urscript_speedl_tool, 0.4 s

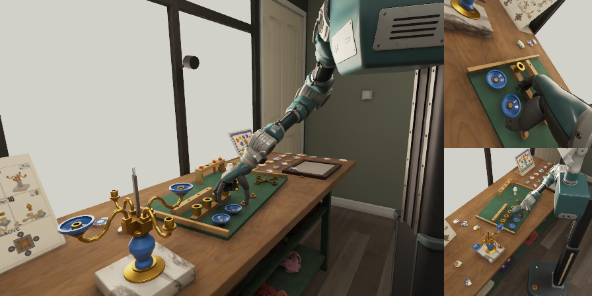R 24 339 786, 0 100 1, -100 0 2, 72, tips 15 3 124, 24 90 125, 6 90 125, -10 40 66, -21 39 60. Base. Camera 399, -1 19 98, 100 4 0

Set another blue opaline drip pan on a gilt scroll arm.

speedl(in_tool([-0.001, -0.001, 0.029, 0.00, 0.01, 0.00]), a=5)
rq_move(62)
set_thumb([0.000, 0.000, 0.000])
set_index([0.000, 0.000, 0.000])
set_middle([0.000, 0.000, 0.000])
set_ring([0.000, 0.000, 0.000])
set_little([0.000, 0.000, 0.000])
set_base([0.000, 0.000, 0.000])
